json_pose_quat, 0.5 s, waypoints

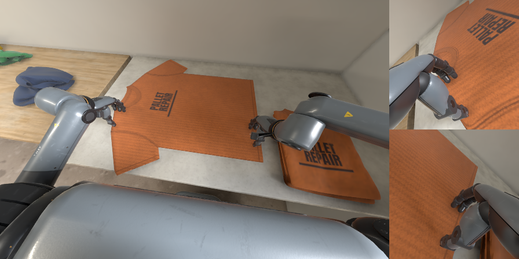R 413 -197 27, 0 1 -100, 100 0 0, 64, tips 17 6 124, 27 87 125, 6 88 125, -16 87 121. L 427 401 29, 1 0 -100, -100 0 -1, 64, tips 17 -6 124, 27 -86 125, 6 -87 125, -16 -87 121. Base. Head 8 58. Camera 119 9 489, 53 7 -85, 14 -99 0
{"right": {"position": [0.413, -0.197, 0.027], "rotation": [0.003, -0.707, -0.708, -0.002], "gripper": 0.064, "thumb": [0.017, 0.006, 0.124], "index": [0.027, 0.087, 0.125], "middle": [0.006, 0.088, 0.125], "ring": [-0.016, 0.087, 0.121]}, "left": {"position": [0.427, 0.401, 0.029], "rotation": [0.003, -0.707, 0.707, -0.006], "gripper": 0.064, "thumb": [0.017, -0.006, 0.124], "index": [0.027, -0.086, 0.125], "middle": [0.006, -0.087, 0.125], "ring": [-0.016, -0.087, 0.121]}, "base": [0.000, 0.000, 0.000], "head": [0.138, 1.010]}

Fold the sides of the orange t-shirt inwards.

{"right": {"position": [0.413, -0.197, 0.018], "rotation": [0.003, -0.707, -0.707, -0.003], "gripper": 0.065, "index": [0.027, 0.086, 0.125], "ring": [-0.017, 0.087, 0.121]}, "left": {"position": [0.427, 0.401, 0.020], "ring": [-0.017, -0.087, 0.121]}}
